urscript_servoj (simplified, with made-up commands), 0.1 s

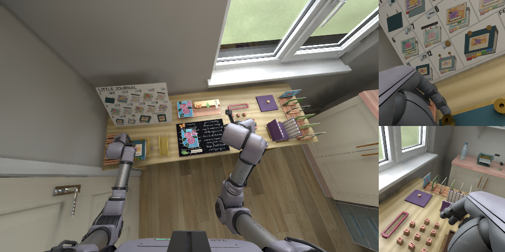R joints 4 -10 138 138 102 -118, 455 -232 1152, 42 8 -90, 18 -98 0, 96, tips 15 -12 123, 26 105 124, 5 106 125, -16 106 122, -40 102 103. L joints -8 15 93 -5 -52 34, 429 409 890, -1 1 -100, -90 -44 0, 4, tips 15 -33 124, 21 -59 125, 5 -45 62, -12 -43 56, -28 -40 51. Torso joints 715. Base. Camera 216 0 1722, 37 0 -93, 1 -100 0
right: servoj([0.0622, -0.1825, 2.4006, 2.4082, 1.7754, -2.0587])
right: rq_move(0)
right: set_thumb([0.015, -0.012, 0.123])
right: set_index([0.026, 0.105, 0.124])
right: set_middle([0.005, 0.106, 0.125])
right: set_ring([-0.016, 0.106, 0.122])
right: set_little([-0.040, 0.102, 0.103])
left: servoj([-0.1447, 0.2643, 1.6159, -0.0905, -0.9116, 0.5970])
left: rq_move(245)
left: set_thumb([0.015, -0.033, 0.124])
left: set_index([0.021, -0.059, 0.125])
left: set_middle([0.005, -0.045, 0.062])
left: set_ring([-0.012, -0.043, 0.056])
left: set_little([-0.028, -0.040, 0.051])
set_torso([0.715])
set_base([0.000, 0.000, 0.0000])

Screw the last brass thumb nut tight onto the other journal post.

right: servoj([0.0615, -0.1851, 2.4004, 2.4058, 1.7727, -2.0593])
left: servoj([-0.1600, 0.3780, 1.6420, 0.2791, -0.8407, 0.1594])
left: rq_move(255)
left: set_thumb([0.018, -0.046, 0.120])
left: set_index([0.020, -0.046, 0.120])
left: set_middle([0.005, -0.045, 0.063])
left: set_ring([-0.012, -0.042, 0.056])
left: set_little([-0.027, -0.040, 0.051])
